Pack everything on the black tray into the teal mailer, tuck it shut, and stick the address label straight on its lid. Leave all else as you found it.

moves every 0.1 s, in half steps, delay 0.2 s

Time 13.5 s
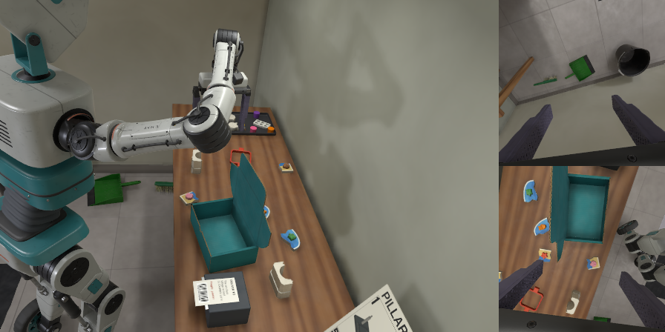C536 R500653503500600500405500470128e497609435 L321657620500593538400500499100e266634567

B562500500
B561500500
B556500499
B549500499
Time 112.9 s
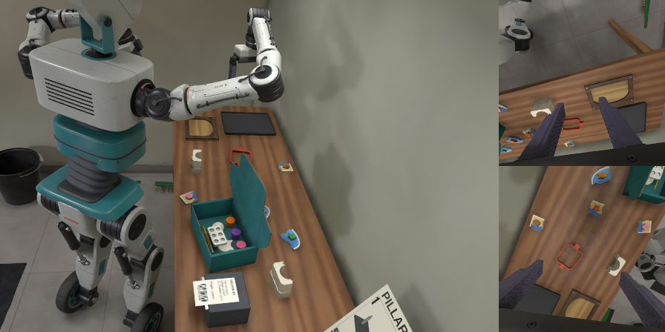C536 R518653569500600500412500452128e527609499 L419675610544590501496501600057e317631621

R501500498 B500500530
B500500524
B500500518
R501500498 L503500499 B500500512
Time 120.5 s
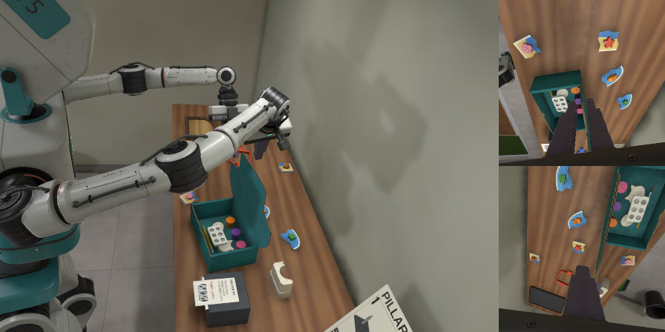C536 R527666488498589546407515468000e483614397 L510689515517588456593500536017e424639538

R495516515
hold
hold
R500500500
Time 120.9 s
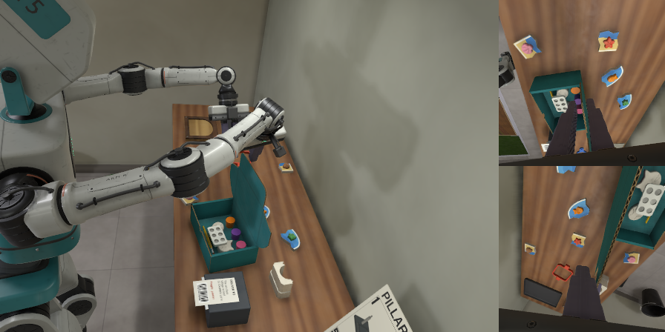C536 R525673495497587549408517464000e484620400 L510689515517588456593500536017e424639538

L501502498
R500500500 L505514494
Re496492498 L509528486499500502500
L509536482
L507536481
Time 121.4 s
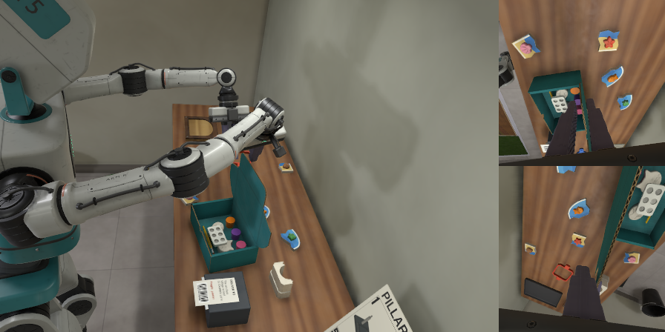C536 R525673495497587549408517464000e484619400 L511692514517588456593501536017e425640536

L508534484
L507530486
L503518490
hold
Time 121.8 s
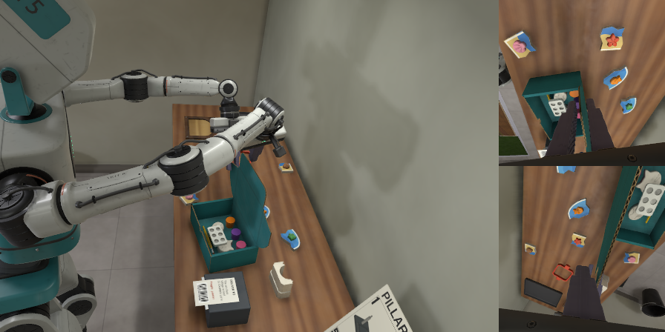C536 R525673495497587549408517464000e484619400 L512699510516588456593501536017e426644534

hold
L500500500500500500483
hold
hold
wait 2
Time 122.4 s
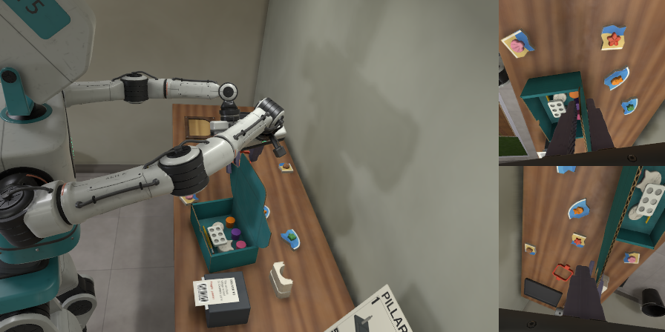C536 R525673495497587549408517464000e484619400 L512700509516588456593501536017e426645535

hold
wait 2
R486498493 L500498500500500500506
R468498487
R458498482500502500500
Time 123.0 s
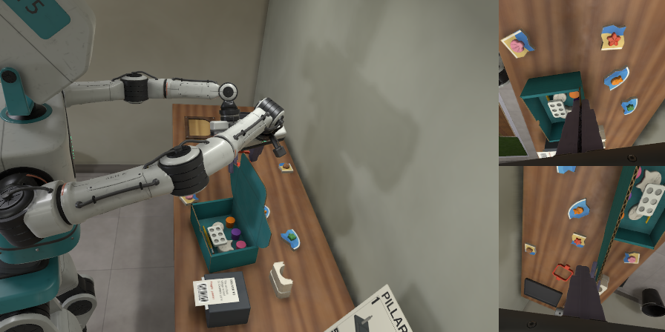C536 R525673495497587549408517464000e484619400 L512700509516588456593501536002e426645535

R452502479
R448514479500500500500 L499500502
R445528480e501488461
R453544482e501496470
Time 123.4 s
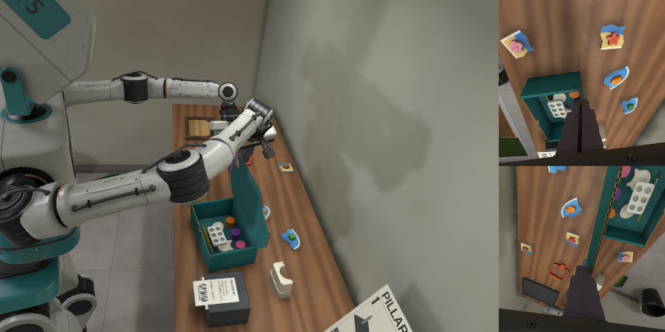C536 R518673491498587550408518465000e485615391 L512699509517588456594500535002e426645535

R466554484e504508482
R479564488e506518492
R491568491
R504564497
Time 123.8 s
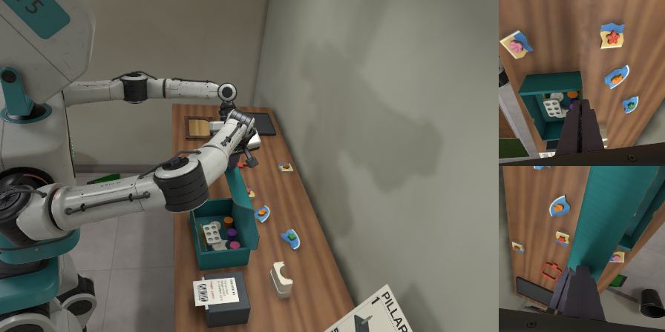C536 R508681488499586551408519466000e485615383 L512700509517588456594499534002e426645535

R513558502
R516552503
R518538504
R503510499
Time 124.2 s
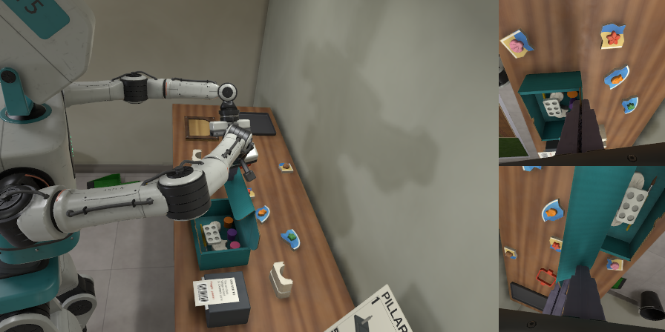C536 R509690488498586551408518465000e487620384 L512700509517588456594500535002e426645535

R486480493
R482450491e491462487
R492428494500500500517
R510422498
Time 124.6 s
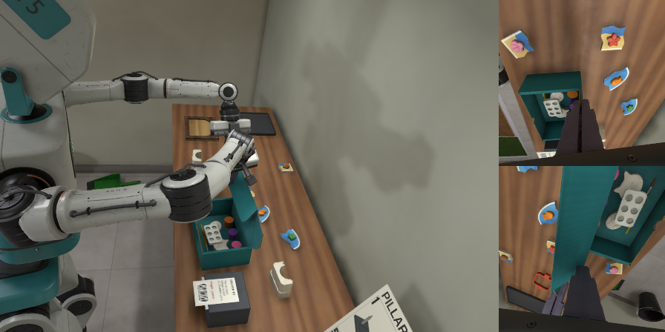C536 R508691488497587550408517465000e486618384 L512700510516588456593501536002e426645535

R530428497
R554446479498500504500
R571462458497500505500e501502503
R576476443497500507500e501506498
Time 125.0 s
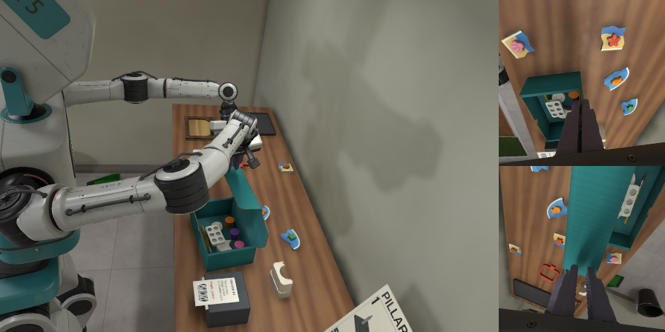C536 R512675487497587549408517465017e485615384 L512700510516588456593501536002e426645535

R575482436497500507500
R564500426497500507500
R552518419497500505500
R540532413497500505500e505518458
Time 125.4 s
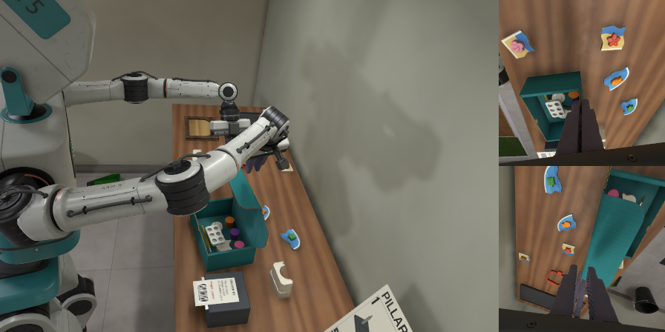C536 R526670476493588548407512464017e486616384 L512700510516588456593501536002e426645535

R529540412497502505500
R523546414497502507500
R522548413497500507500
R521544415497500505500
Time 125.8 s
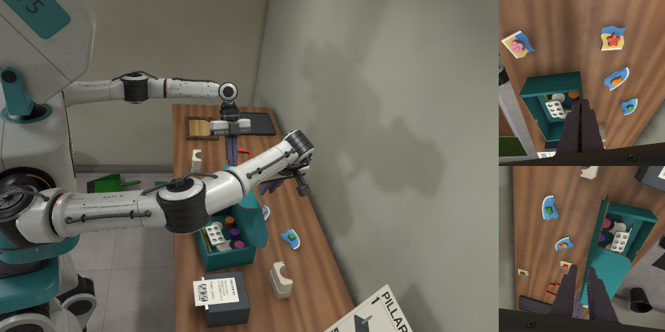C536 R536677455488588546407506465017e487623374 L512700510516588456593501536002e426645535

R519540423497500505500e499516471
R514532442
R509520462496500503500
R505510480
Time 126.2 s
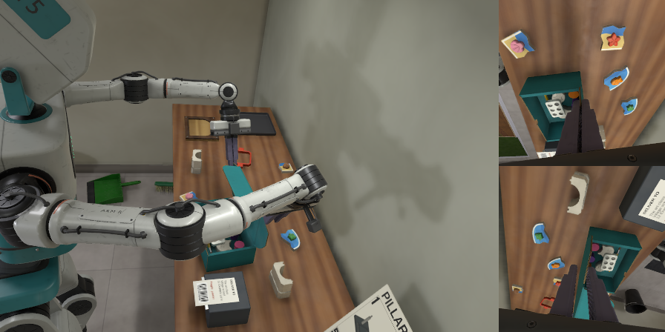C536 R540687437484588545406501465017e487627367 L512700510516588456593501536002e426644535

hold
hold
hold
R490514506499502502500
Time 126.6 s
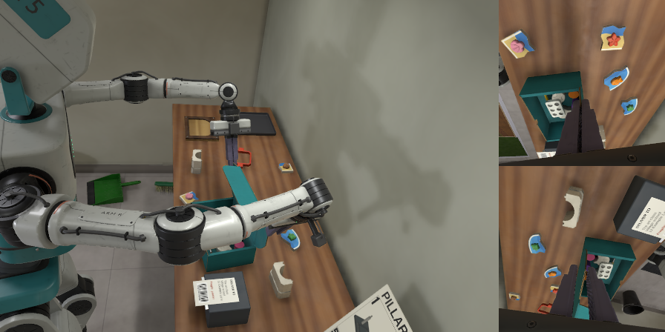C536 R541689434483588544407500464017e487628367 L512700510516588456593501536002e426645535

R485528513499504502500
R486536515499504502500
R490536517
R492534516
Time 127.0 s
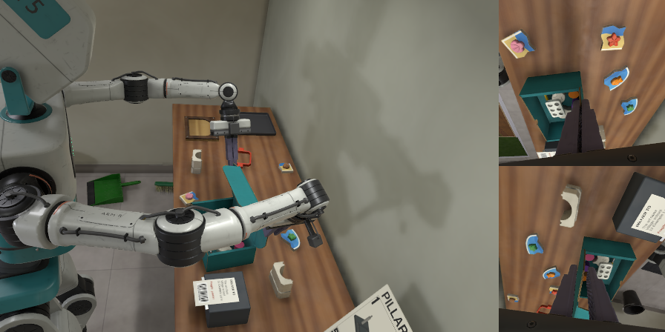C536 R539692435483588543406499466017e487629366 L512700510516588456593501536002e426645535

R493530514
R497516510
R498506504
hold
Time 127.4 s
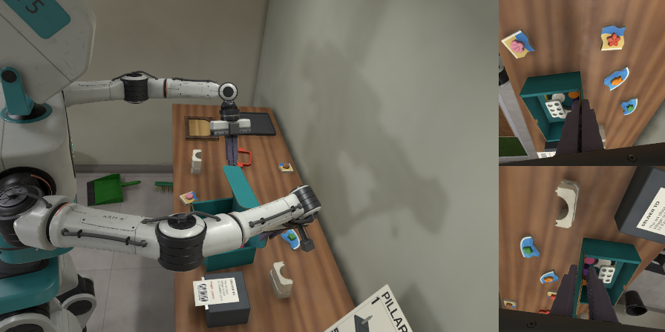C536 R538699438483588543406498467017e488632366 L512700510516588456593501536002e426645535

R501500498500500500483
hold
hold
hold
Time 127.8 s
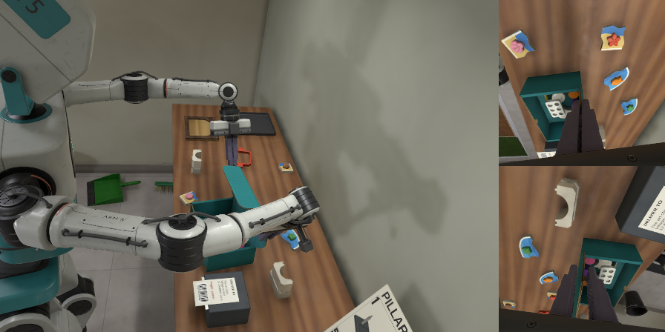C536 R538700439483588543406498467017e488632366 L512700510516588456593501536002e426645535

hold
hold
hold
hold
R494500499500510500506 L498500499500492500500
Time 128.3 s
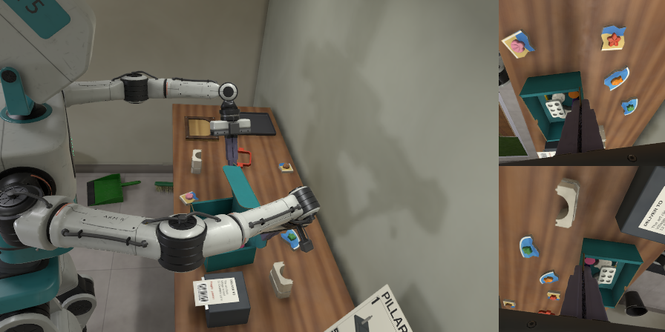C536 R538700439483588544406498467002e488632366 L512700510516588456593501536002e426644535

R490500497500522500500e491486463 L495500497500482500500
R486500498500530500500e487480454 L487500494500472500500e459502549
R486500498500534500500e485482453 L486500493500464500500
R486500498500536500500e485482457 L486498491500462500500
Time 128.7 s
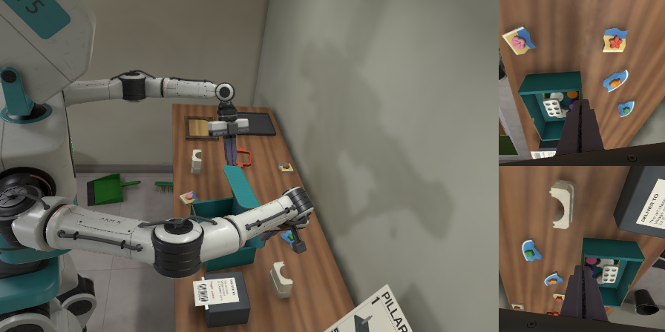C536 R536700438488588545403499477002e487631362 L511700509520588458590501544002e424645538

R485500499499538502500 L487498489500464500500
R485500499499538502500 L487500489500464500500
R482500500500538500500 L490500489499462502500
R484500501500538500500 L490500489499462502500
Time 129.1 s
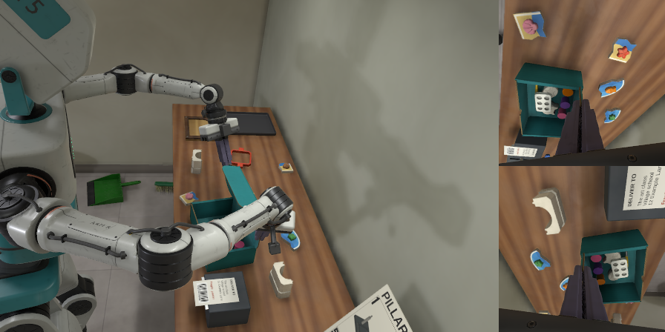C536 R533700438503588547400500508002e482626351 L508700507533588467571500570002e413645549

R485500504499538502500e489472490 L490498489499462502500
R485500504499538502500e491472496 L491500487499464502500
R484500506500538500500e495486497 L493500488500464500500
R486500507500538500500e498496499 L493500486500462500500
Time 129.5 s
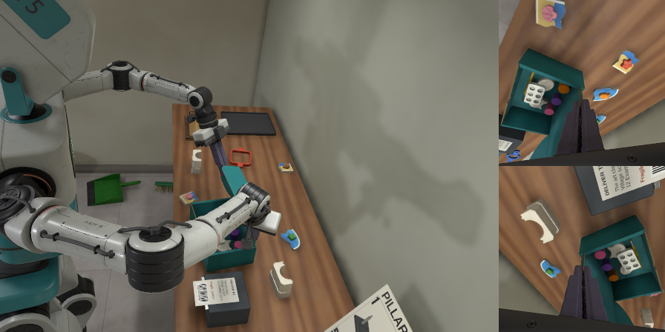C536 R530700439515588544406500533002e480622348 L506700505540588476552500586002e410644551

R488500507499538502500e504502506 L495498487499462502500
R487500509499538502500 L496500485499464502500
R487500509500538500500 L496500485499464502500
R489500510500538500500 L496500485500462500500
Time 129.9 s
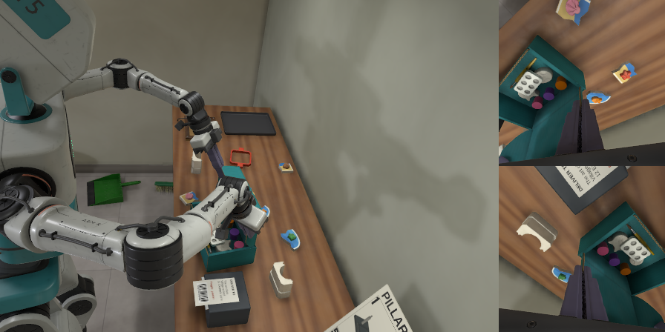C536 R526700441529588537421500562002e480620348 L505700502546588490523500597002e411641551

R490500511500538500500 L499500484500462500500
R489500513500538500500 L501500485500462500500
R488502512501538498500 L499500484500462500500
R488502512503538495500 L497502483500464496500
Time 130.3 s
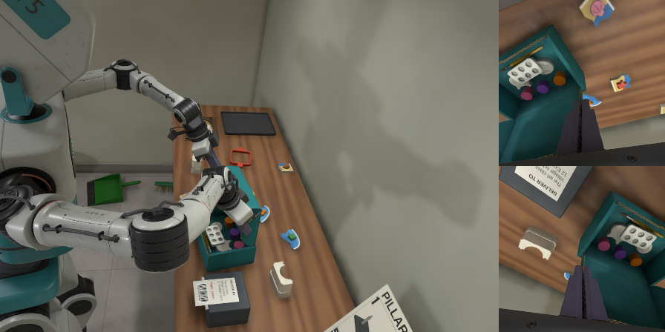C536 R524700443537588529439500579002e481617353 L505700499548588502497500600002e415640548

R487506509505534489500 L495506482503466490500
R482510505508526484500e506496529 L490510484504474482500e513502486
R480514499509518477500 L485514486507482477500
R478518496511510472500 L480516491508490473500
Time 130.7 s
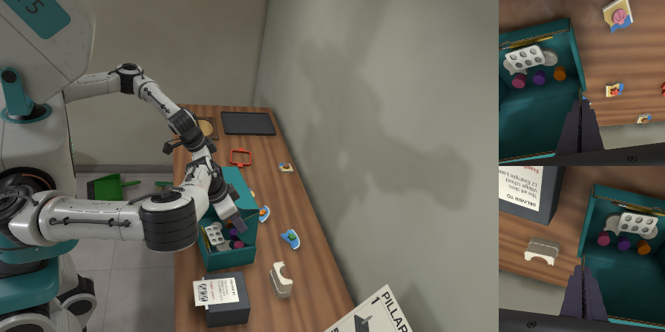C536 R521701445551584519464500593002e483615363 L504701495552583517469500595002e421640542

R479522492511504468500e513542504 L479520492511498468500
R479524492511500468500e515564505 L479524492512500466500
R481524493511500468500e516578503 L481524493511500468500
R485524495510500469500e513582511 L483524494512500470500
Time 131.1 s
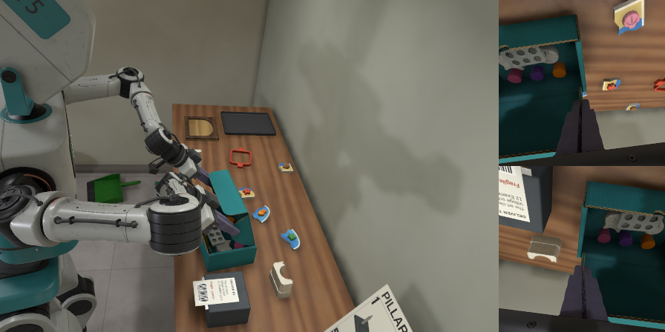C536 R517704444568569523468500595002e485620364 L500704493568569525466500594002e420644542

R487524496509500471500e509578513 L486524493511500472500
R491520496509500476500e504568511 L489520495509500476500e504522491
R495516497506500483500e501552507 L493516497506500483500e503524490
R496508498502500492500 L497508496502500492500e501518494
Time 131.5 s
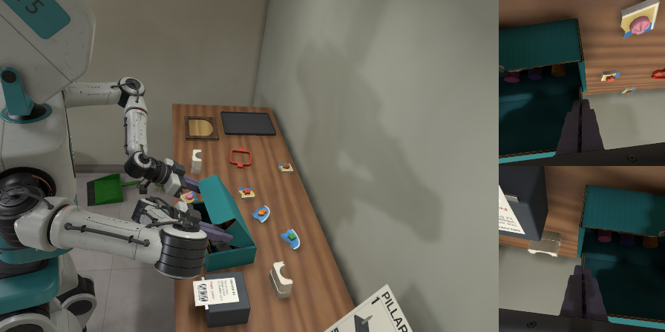C536 R513709443583547529468499595002e488641366 L496709492583547530466501594002e420654540

Le498510499
hold
hold
R501502503500500500514 L500502500500500500490
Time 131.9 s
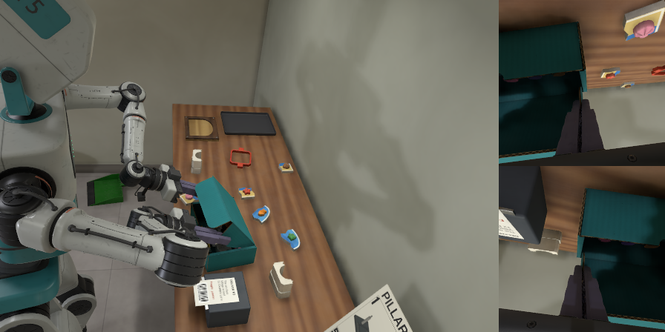C536 R512710442585544529468499595002e488644366 L495710492584544531465501594002e420656539

hold
hold
R500500500
hold
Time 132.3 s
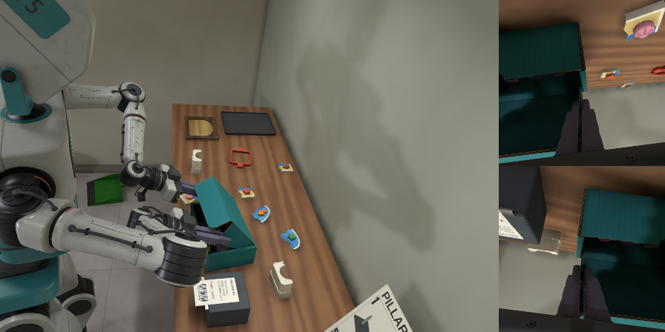C536 R512711443585544529468499595016e488644366 L495710492584544531465501594002e420656539

R495500497497502507500
R489504495495502515500
R486506493491500524500
R480506491490500531500
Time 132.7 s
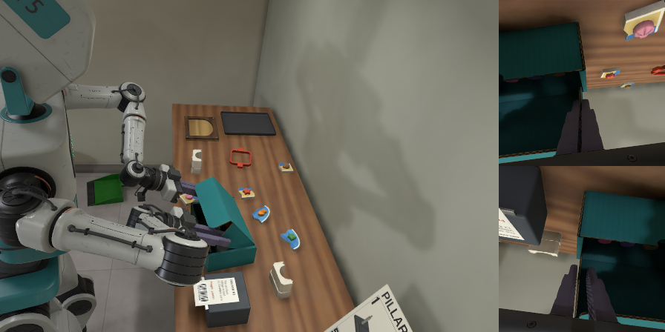C536 R511711442583549528469499595016e488643366 L495710492584544531465501594002e420656539

R476506491488500534500
R474506490487500536500e494462484
R478504481487500536500e491458472
R482498469487498536540e485462457
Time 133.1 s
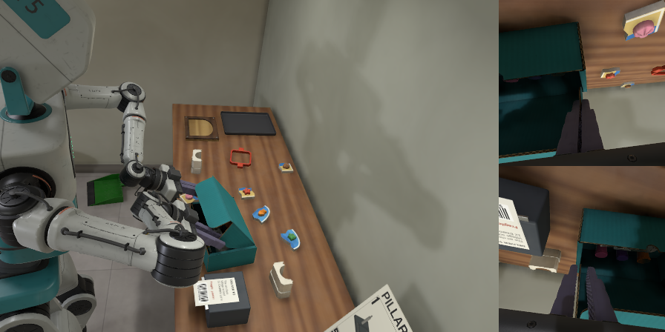C536 R507712440570567524469499595016e487638362 L495710492584544531465501594002e420656539

R485488448485496535540
R484476437484492532540
R471466449485480522540
R457458470487470514525
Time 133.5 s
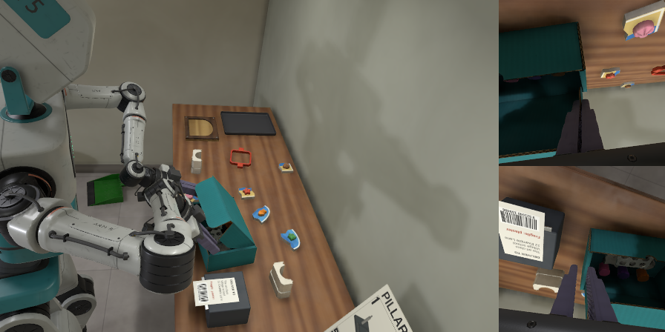C536 R503710432550585517466501594024e484629353 L495710492584544531465501594002e420656539

R454454489488466507500
R459452503487464505500
R464454514486464507500
R470454526488464507500e499462520
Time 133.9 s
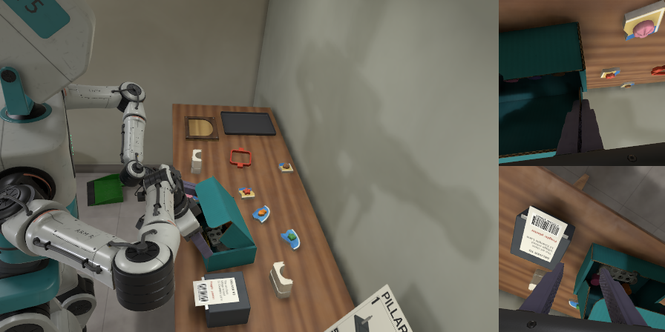C536 R494701427537591519446505584060e477624341 L495710492584544531465501594002e420656539

R475454534488464506500
R477456540488464506500
R481458544488464506500
R487460545488466506500
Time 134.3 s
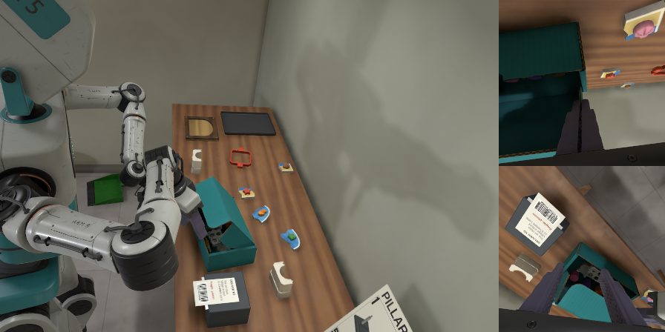C536 R487690433528594519425509565060e477617345 L495710492585544531465501594002e420657539

R497466547488466506500
R504472546488464506500
R514478544488464506500
R524482542489464504500
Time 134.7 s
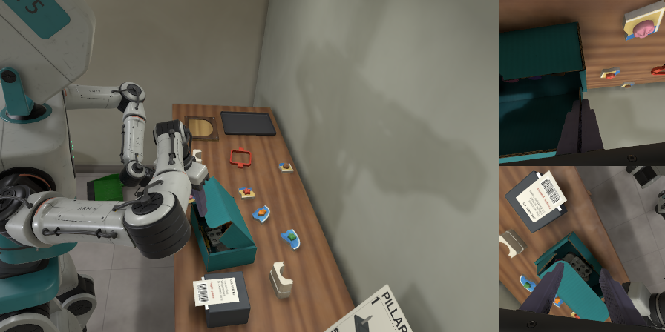C536 R486681444518597516409510539060e481610358 L495710492585544531465501594002e420657539

R533488542491464505500
R540494541490464506500e510502553
R545500539488464506500
R548506538489464504500
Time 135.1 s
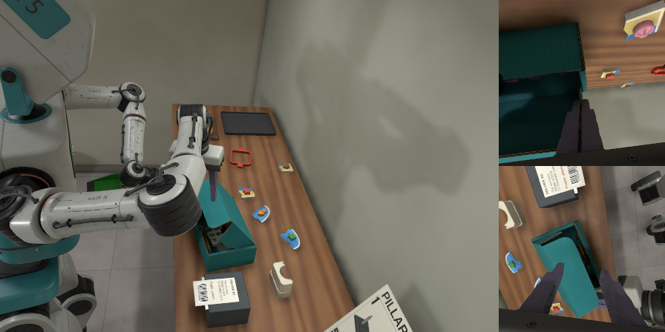C536 R491679452510599513402508516060e483611367 L495710492584544531465501594002e420657539

R545512535489464504500
R539518530489464504500
R526532519492466503500
R514546509492470503500 L500500500500500500514
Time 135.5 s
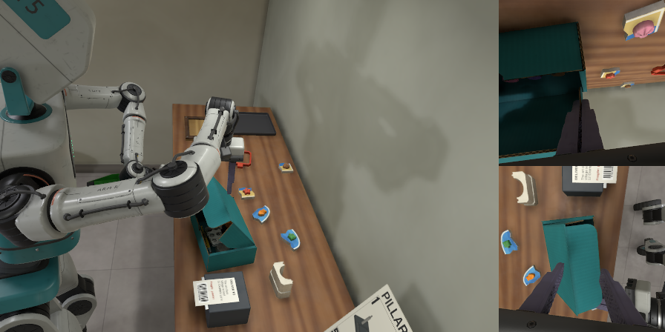C536 R501680460503600506401504488060e485613380 L495710492584544531465501594002e420657539

R506554501493478501500e504522520
R502554501496486500500e504518511 L500502500499500502500
R500548500 L496502498497500507500
R498544499 L491502496493500514500
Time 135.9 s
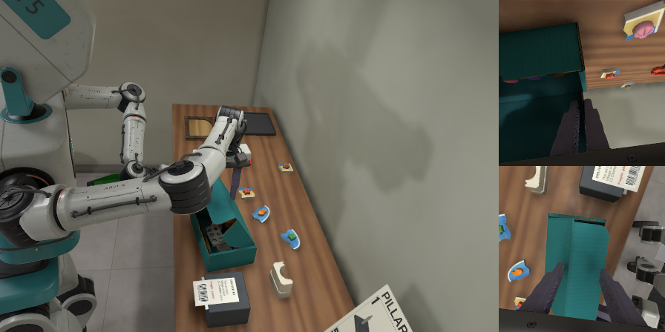C536 R504690462500600500405500468060e486619388 L495711491584544531465501594016e420657539

R498528499 L483504494491500524500
L479504492490500531500
L476506491488500534500e499470511
L473508492487500536500
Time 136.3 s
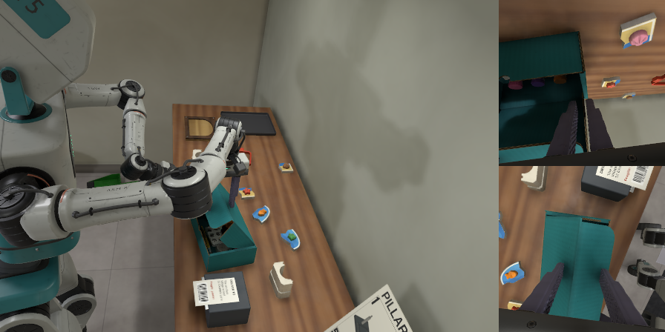C536 R504697462500600500406500467060e487622389 L492711490576559528465500594016e420654541

L471502500487500536500
L466498510485500535484
L456496537485500535500
L448494562484502532500
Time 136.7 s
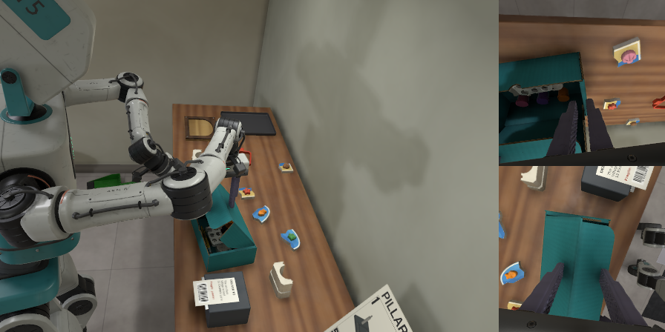C536 R504697462500600500406500467060e487623389 L486712490560577522465500594016e419649543

L450504576482506524500e409482570
L466518572477508516500e408494558
L517520535476508513500
L569514495474508512500
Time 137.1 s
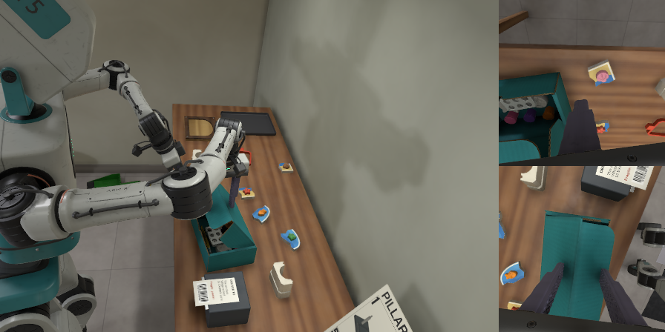C536 R504697462500600500406500467060e487622389 L476713505542591507468507595000e400645558

L595508468478508509500
R503502499 L591506462481508507500
L572506466487506505500
L550508475491504505500
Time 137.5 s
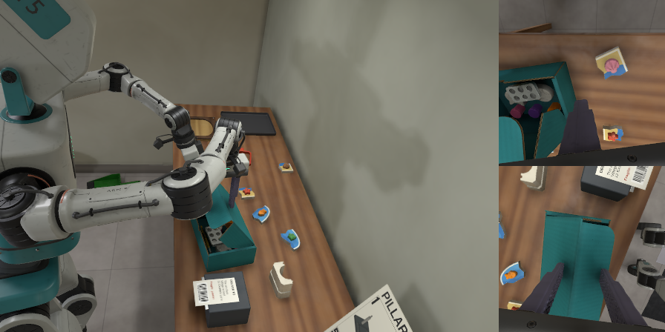C536 R504697462500600500406500467060e487622389 L491715502535593491473520594000e405647555

L527516486495502502500
R500500500 L511524496
L502528501
L500524500
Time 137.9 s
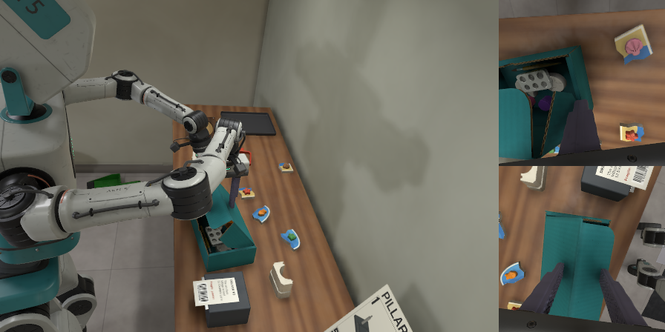C536 R504697462500600500406500467060e487623389 L500718497532593484474525593000e414649547

L500514500e500500500
hold
hold
R500518500
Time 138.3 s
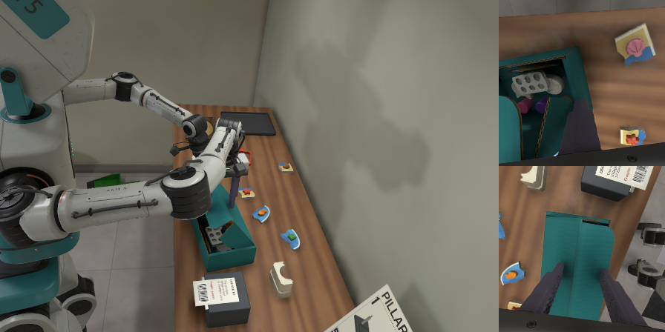C536 R504697462500600500406500467060e487623389 L500720497532593483474526593000e414651547

R499534502500498500500
R498546499
R496548498
R496548498e503516504
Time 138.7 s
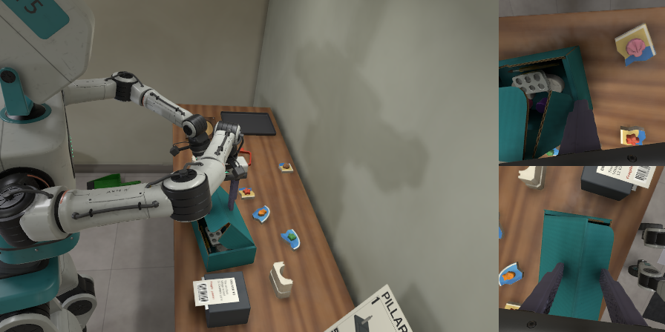C536 R503701462501600500406501466061e487624389 L500720497532593483475526593000e414651547

R496548498499500502497e502514505
R493542497
R488538492499500502515
R486532491
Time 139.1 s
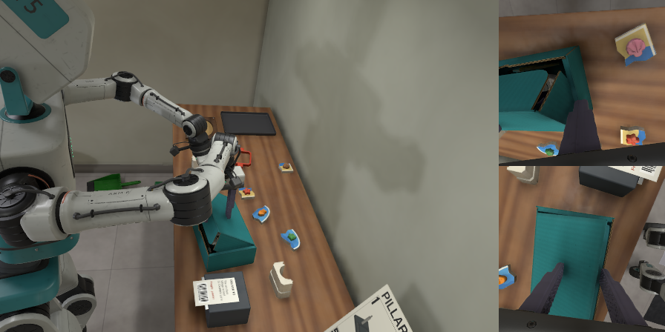C536 R502710461500600500406501466061e488627389 L500720497533593483475526593000e414651547

R484530492
R486528493
R487526494
R489526495
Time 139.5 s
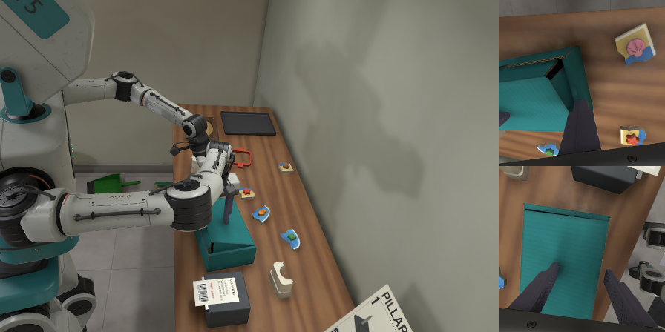C536 R499715460501600501406501466076e488630388 L500720497533593483475526593000e414651547

R493524497
R496524498
R498522499
R498516499
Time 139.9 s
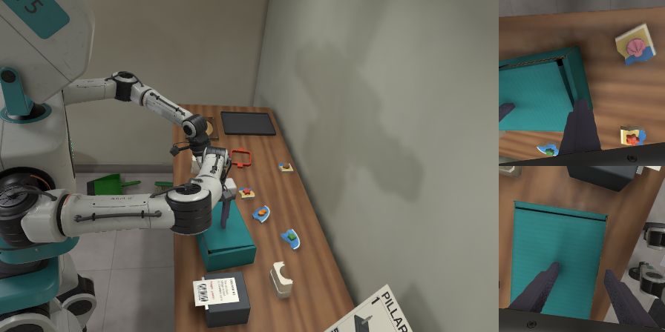C536 R498719460501600500406501466076e489632387 L500720497532593483475526593000e414651547

hold
hold
R498492499 L500498500
R498476499 L500482500
R500458500 L500462500
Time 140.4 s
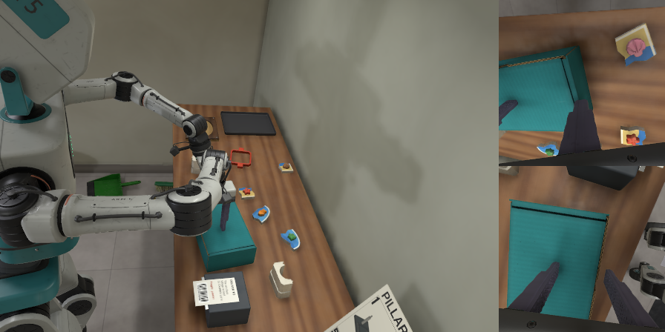C536 R498721460501600500406501466076e489633388 L500720497533593483475526593000e414651547

R500450500e496468498 L498450499
R500456500e496472498 L500456500
R500470500 L500470500
R500486500 L500484500
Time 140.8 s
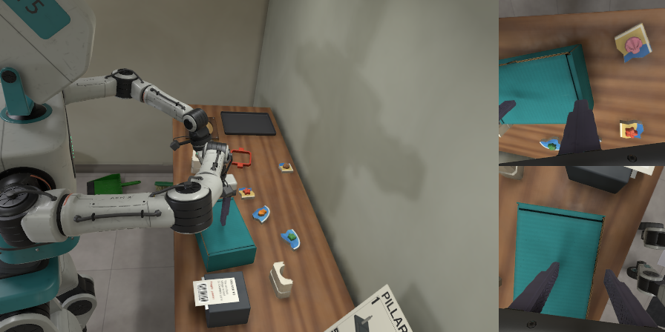C536 R497713459500600500406500466076e488629387 L500713497532593484474525593000e414648548

hold
hold
R500500500
R503500499
